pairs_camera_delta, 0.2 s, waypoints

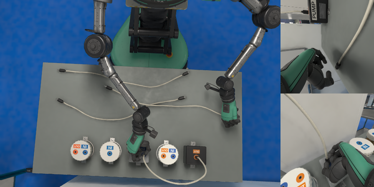R 18 279 1342, 43 61 66, -75 65 -11, 3, tips 19 34 106, 18 58 108, 7 45 62, -10 44 56, -22 42 51. L 451 120 1436, 67 36 65, 36 -92 15, 14, tips 17 -26 106, 17 -67 108, 6 -43 74, -10 -40 66, -22 -39 60. Base. Camera 1474, 2 -15 -99

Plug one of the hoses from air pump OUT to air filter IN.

R: position x=+1 y=+0 z=+10 rotation rx=+2.5 ry=-2.5 rz=+0.4 grip=-2 thumb thumb_x=+0 thumb_y=+22 thumb_z=-14 index index_x=+5 index_y=-21 index_z=-14 middle middle_x=+0 middle_y=+0 middle_z=+0 ring ring_x=+0 ring_y=+0 ring_z=+0 little little_x=+0 little_y=+0 little_z=+0 | L: position x=+0 y=+1 z=+0 rotation rx=+0.1 ry=+0.0 rz=+0.0 grip=+1 thumb thumb_x=+0 thumb_y=+0 thumb_z=+0 index index_x=+0 index_y=+0 index_z=+1 middle middle_x=+0 middle_y=+0 middle_z=-1 ring ring_x=+0 ring_y=+0 ring_z=+0 little little_x=+0 little_y=+0 little_z=+0 | base forward=+0 left=+0 turn_left=+0.0
